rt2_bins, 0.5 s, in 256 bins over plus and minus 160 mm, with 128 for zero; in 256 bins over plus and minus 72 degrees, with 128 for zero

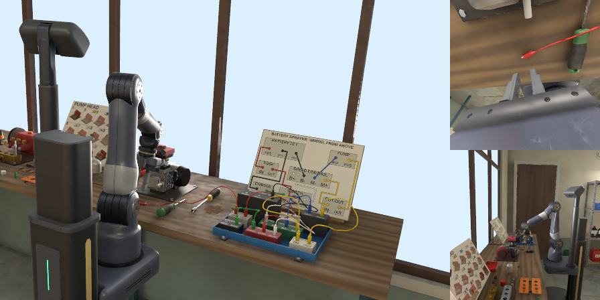R 327 112 81, -21 8 -97, 11 -99 -10, 25. Base. Camera -975 -823 674, 88 40 -26, 43 -90 7

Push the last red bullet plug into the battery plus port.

0 131 117 122 100 142 217 198 128 128 128
